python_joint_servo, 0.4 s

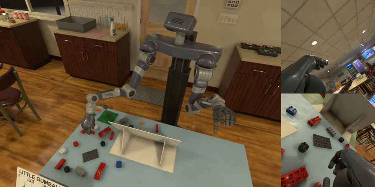R joints 20 41 3 58 23 -71 -46, 628 -330 58, 1 -2 -100, 93 36 1, 12, tips 17 28 106, 18 67 108, 6 44 74, -10 40 66, -22 39 60. L joints 24 7 17 130 43 -39 -31, 467 388 396, 90 24 -37, -36 -9 -93, 96, tips 15 12 123, 21 -106 124, 4 -106 125, -13 -107 122, -28 -104 102. Torso joints 537. Base. Camera 1072 314 955, -68 -40 -61, -52 85 3
right.servo_j([0.342, 0.718, 0.047, 1.013, 0.407, -1.241, -0.799])
right.gripper.move(0.012)
right.move_thumb(0.017, 0.028, 0.106)
right.move_index(0.018, 0.067, 0.108)
right.move_middle(0.006, 0.044, 0.074)
right.move_ring(-0.010, 0.040, 0.066)
right.move_little(-0.022, 0.039, 0.060)
left.servo_j([0.427, 0.114, 0.292, 2.273, 0.755, -0.684, -0.542])
left.gripper.move(0.096)
left.move_thumb(0.015, 0.012, 0.123)
left.move_index(0.021, -0.106, 0.124)
left.move_middle(0.004, -0.106, 0.125)
left.move_ring(-0.013, -0.107, 0.122)
left.move_little(-0.028, -0.104, 0.102)
torso.move(0.537)
base.move(0.000, 0.000, 0.000)

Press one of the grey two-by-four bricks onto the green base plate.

right.servo_j([0.343, 0.712, 0.047, 1.027, 0.407, -1.247, -0.798])
right.gripper.move(0.013)
right.move_index(0.017, 0.067, 0.107)
right.move_little(-0.021, 0.039, 0.059)
left.servo_j([0.433, 0.110, 0.296, 2.280, 0.766, -0.688, -0.545])
base.move(0.098, -0.044, 0.147)
